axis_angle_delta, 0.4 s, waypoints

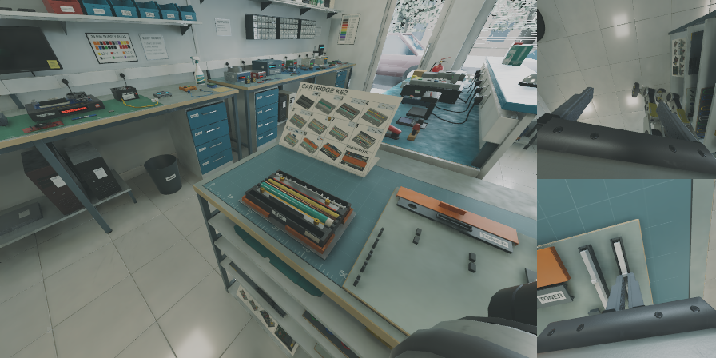R 9 -748 33, 0 -1 -100, -92 -39 0, 7. L 334 390 220, 0 0 -100, 0 -100 0, 110. Base. Head -25 37. Camera 119 -37 432, 72 -34 -60, -42 -91 0

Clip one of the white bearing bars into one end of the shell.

right position: 0.1 0.1 1.9; gripper: 0.0
base: 0.0 0.0 0.0
